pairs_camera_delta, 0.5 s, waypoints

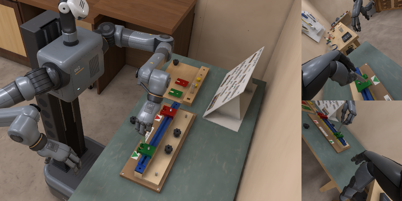R -329 233 1161, -6 71 70, 99 11 -2, 96, tips 17 -13 122, 29 106 123, 6 107 125, -18 107 121. L -31 118 1279, -5 70 71, 42 -63 66, 6, tips 17 -36 123, 25 -58 124, 6 -58 124, -14 -43 56. Camera 1179, 6 -71 -70

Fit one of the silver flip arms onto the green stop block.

R: position x=+1 y=-1 z=+0 rotation rx=+0.0 ry=+0.0 rz=+0.0 thumb thumb_x=+0 thumb_y=+0 thumb_z=+0 index index_x=+0 index_y=+0 index_z=+0 middle middle_x=+0 middle_y=+0 middle_z=+0 ring ring_x=+0 ring_y=+0 ring_z=+0 | L: position x=-6 y=+14 z=+10 rotation rx=-0.4 ry=-0.1 rz=+0.0 grip=-6 thumb thumb_x=+1 thumb_y=-10 thumb_z=-3 index index_x=+0 index_y=+5 index_z=-1 middle middle_x=+0 middle_y=+5 middle_z=-2 ring ring_x=+0 ring_y=+0 ring_z=+0
